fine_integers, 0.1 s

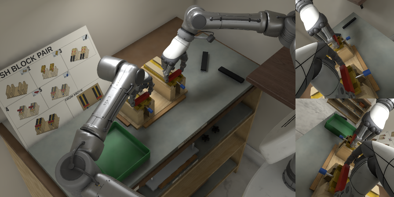R 644 -247 138, 0 0 -100, 7 100 0, 44, tips 12 8 134, 17 90 135, 6 47 79, -10 43 70. L 648 -78 138, 1 0 -100, -4 100 0, 43, tips 12 -10 134, 17 -91 136, 6 -47 78, -10 -44 69. Base. Camera -17 533 1127, 48 -47 -74, -70 -71 -1
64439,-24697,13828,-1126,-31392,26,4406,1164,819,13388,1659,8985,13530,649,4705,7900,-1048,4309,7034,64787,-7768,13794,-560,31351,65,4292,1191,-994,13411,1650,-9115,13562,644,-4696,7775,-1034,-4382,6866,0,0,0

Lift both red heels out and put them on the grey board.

64490,-24732,14108,-1126,-31396,28,2829,1257,2670,13284,1734,7210,13410,728,4701,7606,-1048,4307,6796,64772,-7732,14091,-561,31353,61,2792,1291,-2794,13211,1750,-7315,13362,644,-4696,7475,-1034,-4382,6566,3,-16,5
